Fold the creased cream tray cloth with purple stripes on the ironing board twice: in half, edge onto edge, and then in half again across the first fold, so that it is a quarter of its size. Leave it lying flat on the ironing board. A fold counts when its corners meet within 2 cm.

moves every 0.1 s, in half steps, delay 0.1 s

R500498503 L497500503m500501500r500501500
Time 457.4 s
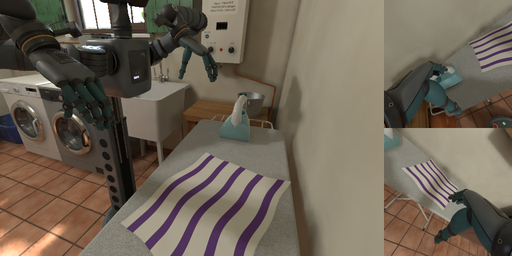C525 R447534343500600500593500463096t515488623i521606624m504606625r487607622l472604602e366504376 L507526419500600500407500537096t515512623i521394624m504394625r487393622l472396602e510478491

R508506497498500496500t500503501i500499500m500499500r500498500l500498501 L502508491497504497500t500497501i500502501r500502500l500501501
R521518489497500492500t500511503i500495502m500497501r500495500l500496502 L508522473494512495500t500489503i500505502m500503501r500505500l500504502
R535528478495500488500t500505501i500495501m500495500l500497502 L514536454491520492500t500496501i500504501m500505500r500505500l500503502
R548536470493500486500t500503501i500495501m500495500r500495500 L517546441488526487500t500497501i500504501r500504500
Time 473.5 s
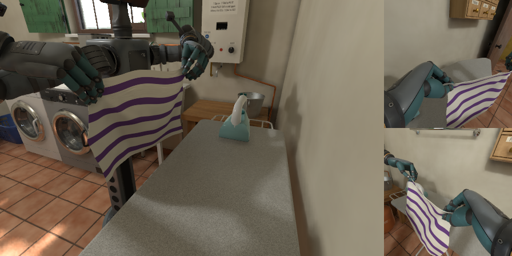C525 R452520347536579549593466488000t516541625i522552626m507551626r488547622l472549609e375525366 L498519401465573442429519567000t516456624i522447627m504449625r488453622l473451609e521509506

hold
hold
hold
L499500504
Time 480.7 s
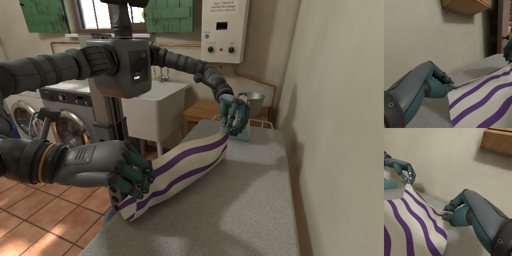C525 R479557322557576531582444486000t516540625i522551626m507551626r488547622l472549609e389519355 L528557373482573434450551570000t516456624i522447626m504449625r488453622l473451609e518530488

R451542553488506487500 L451542553489506477500
R458540548483506485500 L456540550487508472500
R466538539479506484500 L465540543487510470500
R471534533481506486500 L470536537488510471500
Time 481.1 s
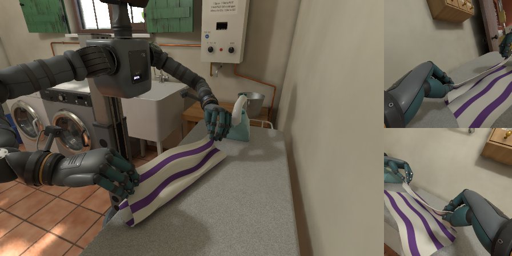C525 R469567331567572520574434488000t516540625i522551626m507551626r488547622l472549609e376526365 L518566383492570429464564568000t515455624i522447626m504449625r488453622l473451609e511550500

R472530532483506485500e473548548 L471530536488508474500
R471526530484506488500 L472526534489508477500
R471522530485506490500 L472524532489508477500
R469520529487506491500 L475520529490506478500
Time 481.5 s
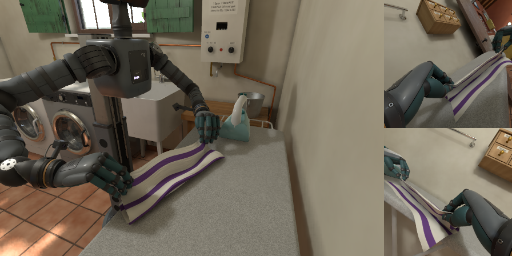C525 R463573337575566507566425494000t516540625i522551626m507551626r488547622l472549609e369536376 L512574390501565424483575564000t515455624i522448626m504448625r488453622l473451609e503560508

R472516526487504491500 L476518527492506482500
R484510515491502495500 L487510518495504490500
R493502505
L500500503500500500500
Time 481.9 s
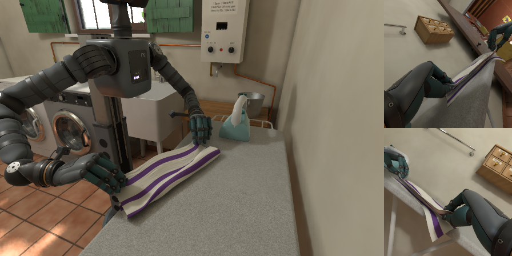C525 R458577342579561498561421499000t516540625i522552626m507551626r488547622l472549609e366541385 L507577395506560420496580559000t515455624i522448626m504448625r488453622l473451609e498564513

hold
L500498503
hold
Rt504535482i497479491m498490495r499503501l499502501 Lt505468482i496523489m500511495r500499500l499499500
R500496500t500509497i499503501m498509502r498515504l495518503 L502496501t503485492i498508497m500500498r499492501l499494501
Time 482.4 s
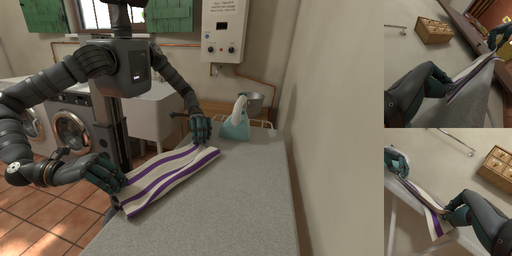C525 R458577342579561499561421499000t516540625i522552626m507551626r488547622l472549609e366541385 L507577395506559420496580559000t515455624i522448626m504448625r488453622l473451609e497564513

R501494498t499468503i500538503m498541503r498545504l497539500 L503494500t501510500i499491500m500488500r500485501l498481501
R503492500t500448498i500552499m499555500r499550500l500547494 L501494498t501523501i499482500m501484500r500482500l499479501
R500492503t500446497i499546496r501541496l504535491 L499494502t501526501i498481499m501485499r501482499l500485500
R497492503t500470495i499524495r502520495l504516494 L498492506t500518501i499486499m501488500l502491499
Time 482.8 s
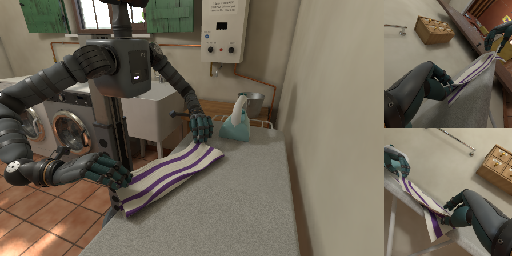C525 R459576342579561498561421499051t515517628i522582629m504585630r485585627l468585611e366541384 L508577394506560420496580560007t515462623i522441626m503439625r487440623l471436611e498564513

R492492503t500490497m500506498r502509497l502508496 L498490511t500506500i500495499m500494500l502495499
R486490504 L497490519r500498500l501496499
R482490503 L497490527t500499500i500501500
R479490503r500501500 L498490533
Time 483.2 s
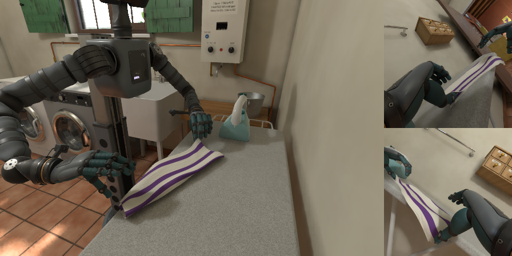C525 R457575342579561499561421499096t515488623i521605624m504606626r487606622l472603603e365540385 L507575396506560420496580559036t515479624i521428625m504428625r488428622l473426610e498563515

R473488503 L498490536
R470488503 L497488540
R476490503 L499488544500502500500
R492498501 L509490548500506500500
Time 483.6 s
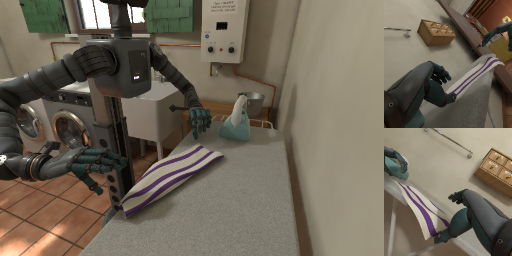C525 R452573342579561499561421499096t515488623i521606624m504606625r487607622l472603603e363537387 L507573404506560420496580560035t515479624i521428625m504428625r488428622l472425609e498561522

R504506498500500497500 L518490556500512500500
R508508499 L524488564500516500500
R508508499500498497500 L526486571500516500500
R507508498 L524488572500516500500
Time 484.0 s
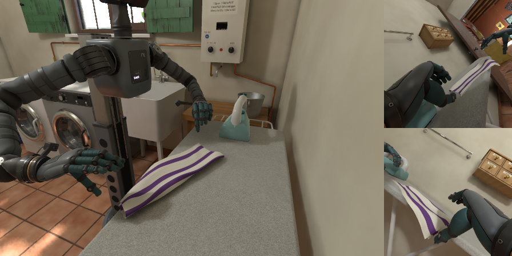C525 R451573341580560499560420499096t515488623i521606624m504606625r487607622l472603603e363538387 L510570416500560420500580560035t515479624i521428625m504428625r488428622l472425609e502550532

R506508500500500497500 L523488565500516500500
R506510500500500497500 L519490554500514500500
R507510498500500497500 L514494539500510500500
R508510499500500497500e510518498 L507498519
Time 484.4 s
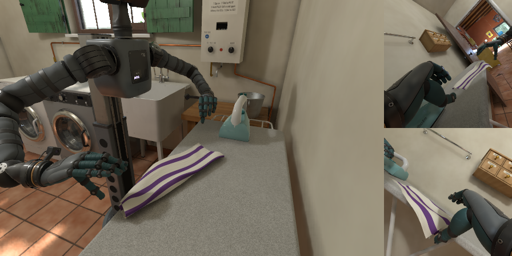C525 R453575341581559499559419499096t515488623i521606624m504606625r487607622l472603603e365540385 L515567430491560420507580559035t515479624i521428625m504428625r488428622l472425609e503538540

R506512500500500497500e511520499
R506512500500498497500
R506512500500498497500
R506512500500500497500
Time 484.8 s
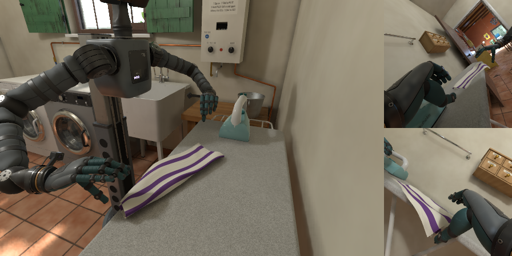C525 R455578340582557500557418500096t515488623i521606624m504606625r487607622l472603603e368544385 L516567432489560421508580559035t515479624i521428625m504428625r488428622l472425609e503537541

R504510501500500497500
R504510501500500497500
R504512501498500496500
R504514501
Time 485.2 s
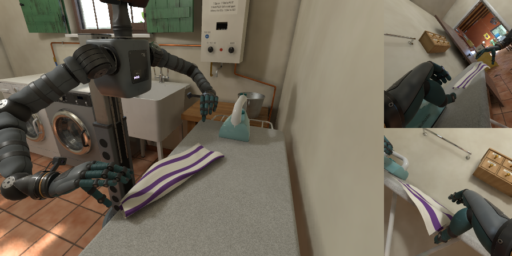C525 R456581340583555500555417500096t515488623i521606624m504606625r487607622l472603603e370547384 L516567432489560421508580559035t515479624i521428625m504428625r488428622l472425609e503537541

R503512500500498497500e514522502
R503512500e515528508
R503512500500500497500e516528509
R504512501e516524509
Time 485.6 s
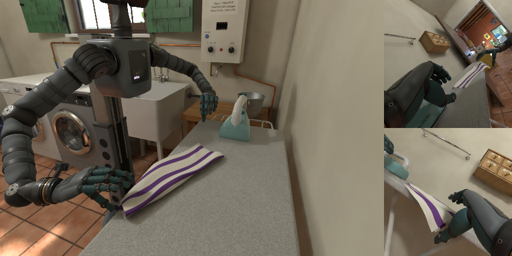C525 R458584339585553501553415501096t515488623i521606624m504606625r487607622l472603603e373552385 L515567432489560421508580559035t515479624i521428625m504428625r488428622l472425609e503537541

R503514503500500497500e516522506
R502512501e516522506
R502512501500500497500e516520506
R502512501e516518503
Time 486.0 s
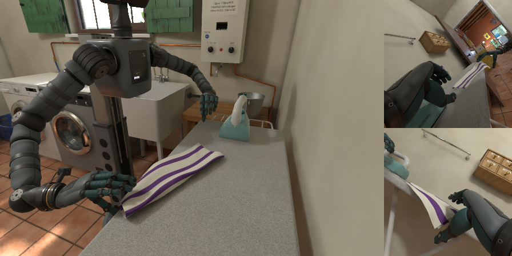C525 R459587339586551501551414501096t515488623i521606624m504606625r487607622l472603603e376557387 L516567432489560421508580559035t515479624i521428625m504428625r488428622l472425609e503537541

R500512503500498497500e514516502
hold
hold
hold
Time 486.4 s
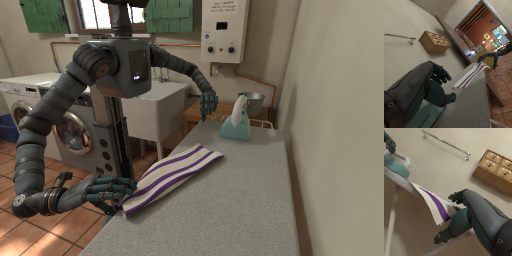C525 R459589339587550502550413501096t515488623i521606624m504606625r487607622l472603603e379560387 L516567432489560421508580559035t515479624i521428625m504428625r488428622l472425609e503537541

hold
R499500502
R498500499
L500498500
R500498500
L499500502
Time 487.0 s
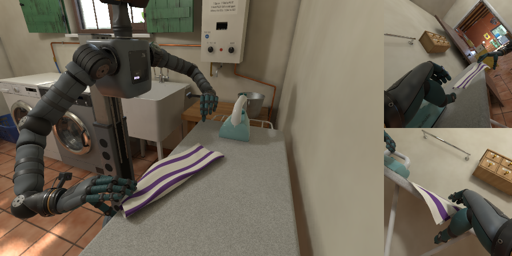C525 R459589339587550502550413501096t515488623i521606624m504606625r487607622l472603603e379560387 L516567432489560421508580559035t515479624i521428625m504428625r488428622l472425609e503537541

hold
R500498503
R513498503500496497500e515512498
R529498507500488494500e538524493
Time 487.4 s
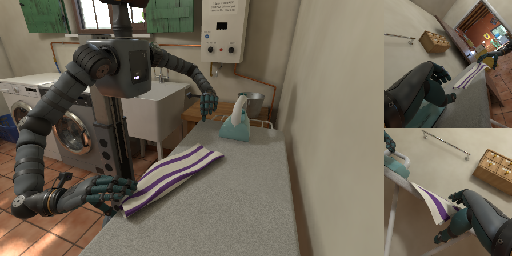C525 R459589339587550502550413501096t515488623i521606624m504606625r487607622l472603603e379560387 L516567432489560421508580559035t515479624i521428625m504428625r488428622l472425609e503537541

R536498508501484493500e549530490
R539498507501484493500e552528487
R536498508501486493500e552524487
R532496506501486493500t500507502i500498501m500499500r500498500l500498501e550518485
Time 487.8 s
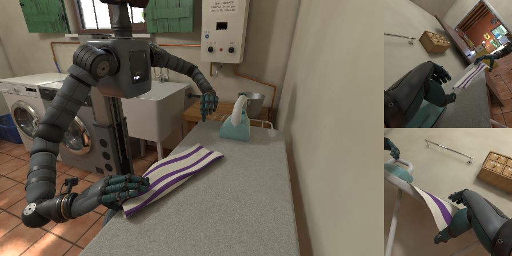C525 R468589340589545512544411506096t515488623i521606624m504606625r487607622l472603603e389566385 L516567432489560421508580559035t515479624i521428625m504428625r488428622l472425609e504537541

R517492505500490494500t500510502i500495501m500495500r500495500l501496502e532510491
R502490504l500496502
R487486502t500506500i500494500m500495500r500496500l500495502
R480480498t500503500i500495500m500495500r500496500l500495502e476484494
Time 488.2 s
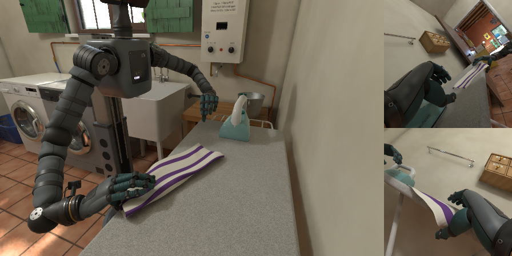C525 R471587341589542517541409508089t515497625i521601625m504602625r488602622l473597606e395568383 L516567432489560421508580559035t515479624i521428625m504428625r488428622l472425609e503537541

R477476496t500503500i500495500m500495500r500496500l500495502e471480493
R480472498t500504500i500494500m500495500r500496500l500494501
R486472501t500504500i500495500m500495500r500496500l499495501
R492470501t500504500i500495500m500495500r500495500l499497500e477480493
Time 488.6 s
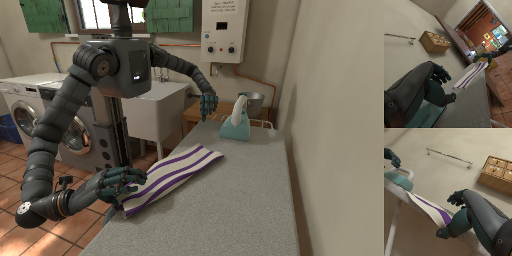C525 R466582340589542517541409508078t515501625i521593625m504596625r488597622l473587610e390565383 L516567432489560421508580559035t515479624i521428625m504428625r488428622l472425609e503537541

R496470502t500504500i500494500m500495500r500495500l499501499
R496470502t500504500i500494500m500495500r500495500l499503498
R496470502t500504500i500495500m500495500r500495500l499504498
R496472502t500504500i500495500m500495500r500495500l499506498
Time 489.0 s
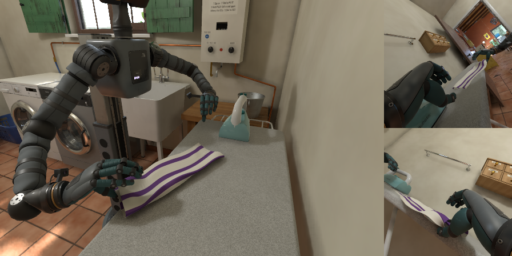C525 R465575340589542517541409508067t515506625i521586625m504590625r488591622l473582611e385561382 L516567432489560421508580559035t515479624i521428625m504428625r488428622l472425609e503537541

R496478502t500504500i500495500m500495500r500495500l499508498
R496486502t500504500i500495500m500495500r500495500
Rt500504500i500495500m500495500r500495500
R499500502t500504500i500495500m500495500r500495500
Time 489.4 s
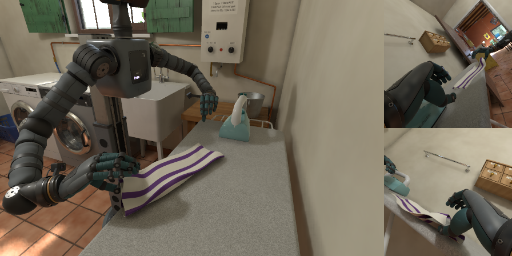C525 R465572340589542517541409508057t515510625i521581625m504584625r488585622l472589609e383560382 L516567432489560421508580559035t515479624i521428625m504428625r488428622l472425609e503537541

R496504502t500504500i500495500m500495500r500495500
R496504502t500504500i500495500m500495500r500495500
R496506502t500504500i500495500m500495500r500495500
R496506502t500504500i500495500m500495500r500495500
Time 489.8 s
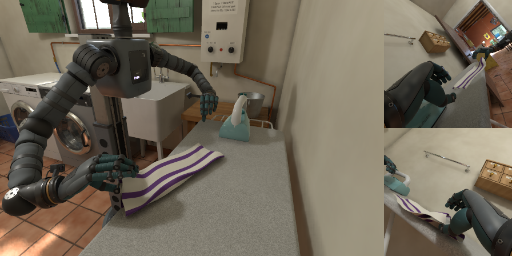C525 R464573340589542517541409508046t515515625i521574625m504577625r488579622l472590609e383560382 L516567432489560421508580559035t515479624i521428625m504428625r488428622l472425609e503537541

R496504502t500504500i500495500m500495500r500495500
R497504503t500504500i500495500m500495500r500495500
R497504503t499504500i500495500m500495500r500495500
R496504502t499504500i500495500m500495500r500495500
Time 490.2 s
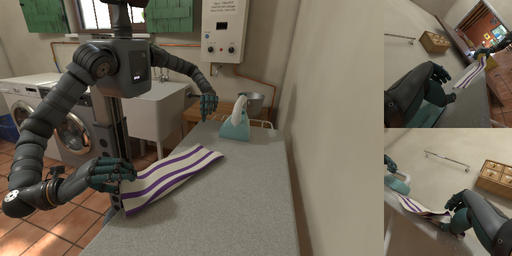C525 R464574340589542517541409508036t516519625i521568625m504571625r488573622l472590609e384560382 L516567432489560421508580559035t515479624i521428625m504428625r488428622l472425609e503537541

R496504502t500504500i501495500m500495500r500495500
R496504502t500505500i501495500m500495500r500495500
R496506502t500505500i500495500m500495500r500495500
R496506502t500505500i500495500m500495500r500495500
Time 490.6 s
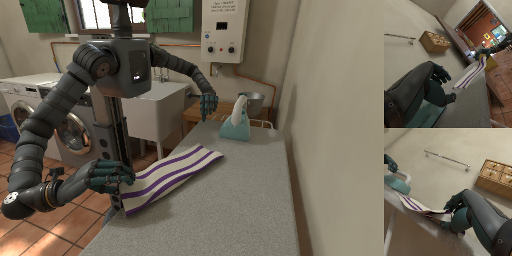C525 R463575340589542517541409508025t515524625i521562625m504565625r488567622l472590609e384560382 L516567432489560421508580559035t515479624i521428625m504428625r488428622l472425609e503537541

R497504503t500505500i500495500m500495500r500495500
R497504503t500505500i500495500m500495500r500495500
R496504502t500505500i500495500m500495500r500495500
R496504502t500505500i500495500m500495500r500495500
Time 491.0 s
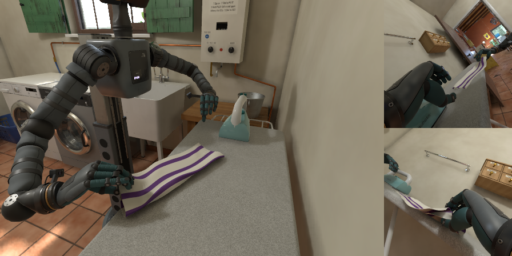C525 R463576340589542517541409508013t515530625i521556626m504559626r488561622l472590609e384561382 L516567432489560421508580559035t515479624i521428625m504428625r488428622l472425609e503537541

R496504502t500505500i500494500m500495500r500495500
R496504502t500505500i500494500m500495500r500495500
R497504500t500505500i500494499m500495500r500495500
R497504500t500506500m500494500r500494500
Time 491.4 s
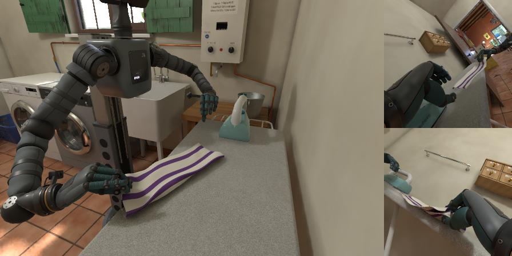C525 R462578340589542517541409508003t515534625i521551626m504553626r488555622l472590609e384561382 L516567432489560421508580559035t515479624i521428625m504428625r488428622l472425609e503537541

R496504502t500507499m500494499r500494500
R497504503t501514495i499492497m500495497r500495500
R497502503t502529488i497483493m500491495l500499500
Rt505541479i496477489m501488493
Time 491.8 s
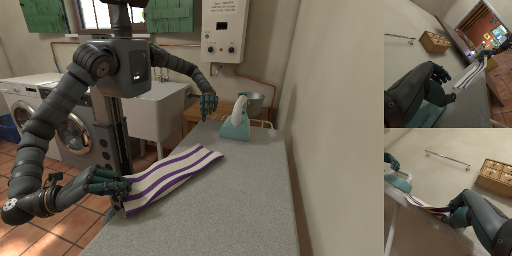C525 R462579339589542517541409508001t515535625i522551626m504551626r488548622l472590609e385561382 L516567432489560421508580559035t515479624i521428625m504428625r488428622l472425609e503537541

Rt505541478i495477488m501487493l500498500
Ri494478489l500498501
Rt504541478l500497501
hold
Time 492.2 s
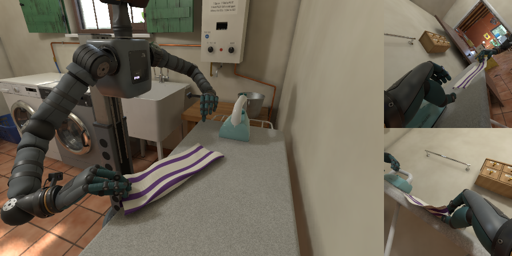C525 R461579339589542517541409508000t516536625i522550626m507551626r488547622l472588610e385561382 L516567432489560421508580559035t515479624i521428625m504428625r488428622l472425609e503537541

Rl501500500
Rl500501500
hold
R502494504493498502500l500501500
R505486507481496507500
R508478512471496512500
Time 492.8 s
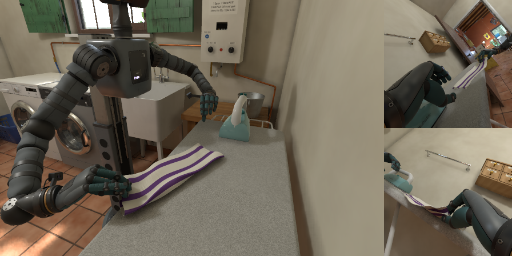C525 R462579340589543517542410510000t516536625i522550626m507551626r488547622l472587610e385561381 L516567432489560421508580559035t515479624i521428625m504428625r488428622l472425609e503537541

R510474516467494513500
R512474516467492513500
R514474518467492513500e486482495
R517470520467494513500
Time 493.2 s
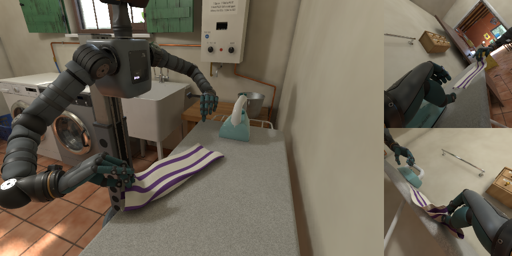C525 R464574342584554509549419533000t516536625i522550626m507551626r488547622l472588610e380556380 L516567432489560421508580559035t515479624i521428625m504428625r488428622l472425609e503537541

R520468523468494515500
R521466524469494518500
R526464525469496518500
R529460528470498519500e486458480
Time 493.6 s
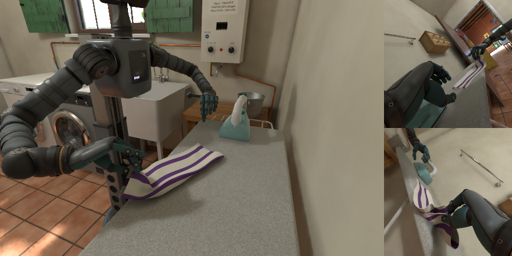C525 R468568346576565498555436554000t516536625i522550626m507551626r488547622l472588610e376550379 L516567432489560421508580559035t515479624i521428625m504428625r488428622l472425609e503537541

R533456532472498523500e491450471
R541450536473498524500e502438459
R548444539475500526500e514428448
R552444543475500526500e532426440
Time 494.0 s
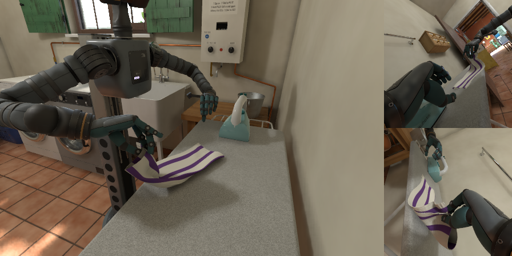C525 R475559352564575483563460567000t516536625i522550626m507551626r488547622l472588610e374538372 L516567432489560421508580559035t515479624i521428625m504428625r488428622l472425609e503537541

R554450548475500526500e547430437
R554462548475502526500e565436438
R553476546475502526500
R551492545475502526500
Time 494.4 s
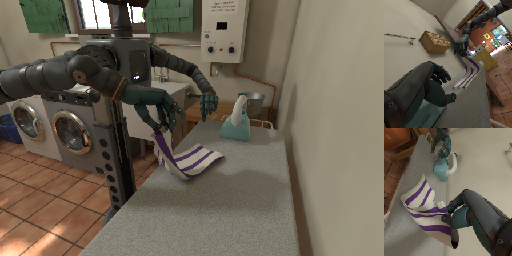C525 R487549361549581467568488572000t516536625i522550626m507551626r488547622l472588610e384522359 L516567432489560421508580559035t515479624i521428625m504428625r488428622l472425609e503537541

R548504542475502526500
R547512541473502524500
R547520544473500524500
R543526545476500524500
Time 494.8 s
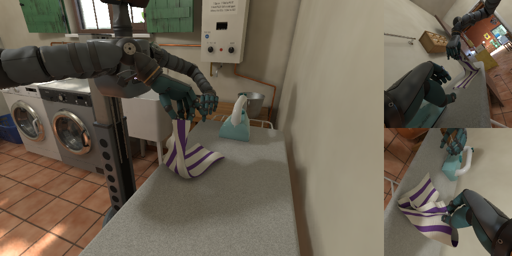C525 R498549370532580450569517571000t516536625i522550626m507551626r488547622l472588610e407509349 L516567432489560421508580559035t515479624i521428625m504428625r488428622l472425609e503537541

R538532547477500523500
R533536550480500520500e616464519
R526540547485500517500e602482526
R521542540487500512500e586528520
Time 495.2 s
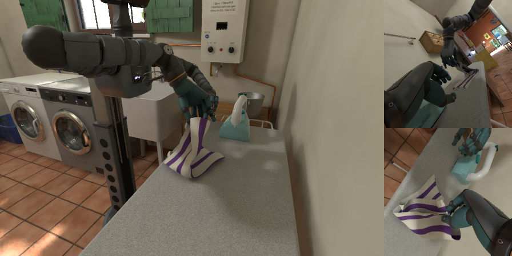C525 R506556379518575436564540566000t516536625i522550626m507551626r488547622l472588610e434500351 L516567432489560421508580559035t515479624i521428625m504428625r488428622l472425609e503537541

R516546536488500511500e573568517
R512548532493500508500e555582513
R510544528495500506500e541572514
R505532518e526550515
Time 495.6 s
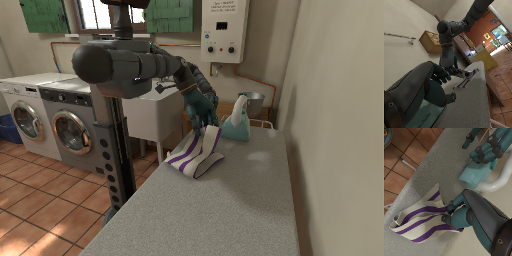C525 R510566388512570430560551561000t516536625i522550626m507551626r488547622l472588610e450511355 L516567432489560421508580559035t515479624i521428625m504428625r488428622l472425609e503537541

R501514508e509524505
hold
R497500500500498500500
hold
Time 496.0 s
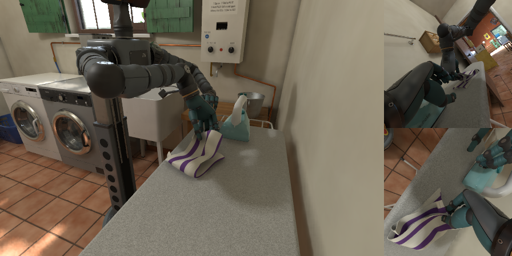C525 R511570390511569429559553561000t516536625i522550626m507551626r488547622l472588610e453518357 L516567432489560420508580559035t515479624i521428625m504428625r488428622l472425609e503537541

hold
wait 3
R496500499
hold
hold
